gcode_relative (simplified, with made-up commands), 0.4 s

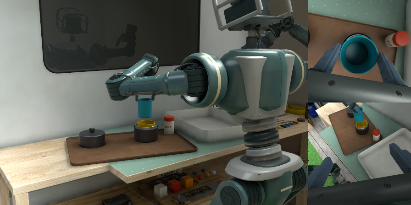R 302 -293 1272, 47 68 -57, 85 -53 7, 110. L 576 106 1040, 45 -14 -88, -31 -95 0, 71. Base. Camera -766 927 1338, 82 -53 -20, -55 -84 0

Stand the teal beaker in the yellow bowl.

T2 G91 G1 X7.6 Y-7.9 Z-11.0 A0.0 B0.0 C0.0 S63.0
